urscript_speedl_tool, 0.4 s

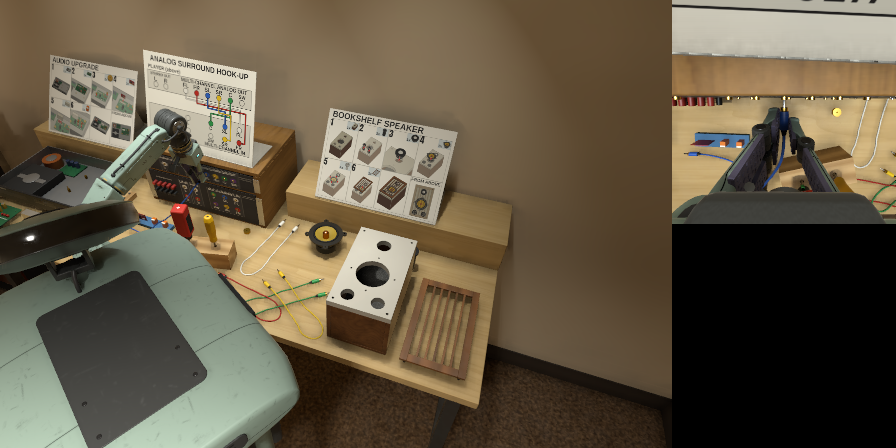R -452 915 1208, 9 97 24, 94 0 -35, 11. Base. Camera 1921, 0 68 73, 100 -1 0

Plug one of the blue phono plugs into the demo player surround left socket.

speedl(in_tool([0.029, -0.001, 0.009, 0.00, 0.00, 0.00]), a=5)
rq_move(255)
set_base([0.000, 0.000, 0.000])
